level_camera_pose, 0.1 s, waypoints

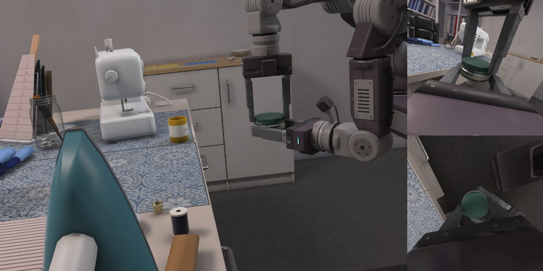R 137 227 961, 0 100 0, 100 0 -1, 72. L 133 259 966, -67 0 74, 74 -1 67, 72. Camera 333, -3 26 96, 100 10 0
R534557490500600500600500499072 L533565492433500574574499567072

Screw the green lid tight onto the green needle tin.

R534557490500600500598500482062 L533565492432500573573500568063
